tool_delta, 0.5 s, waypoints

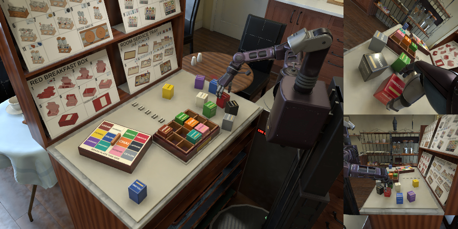R 314 903 1275, 1 100 0, -76 0 -64, 68, tips 13 -1 104, 20 79 106, 5 79 105, -8 34 55, -18 33 50. Base. Camera 994, 2 64 77, 100 -3 0

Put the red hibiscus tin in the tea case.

R500500518500499500467t500516500i500488500m500486499r500500500l500500500 B500500500
